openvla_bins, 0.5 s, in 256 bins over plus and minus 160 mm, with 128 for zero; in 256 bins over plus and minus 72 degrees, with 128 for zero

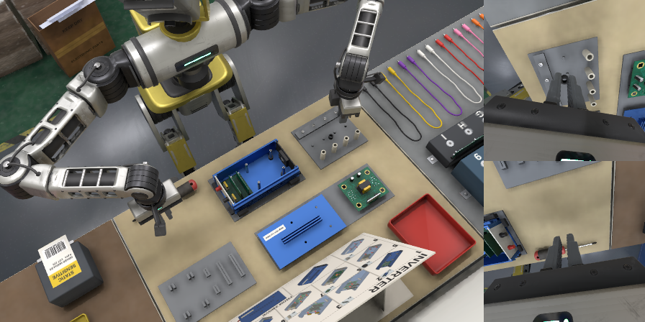R -192 139 1111, 7 46 89, -85 49 -19, 11. L 284 -127 1265, 6 47 88, 10 88 -47, 13. Base. Camera 1155, -7 -46 -89

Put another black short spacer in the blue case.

128 128 128 128 128 128 25 67 170 104 131 145 159 0 128 128 128
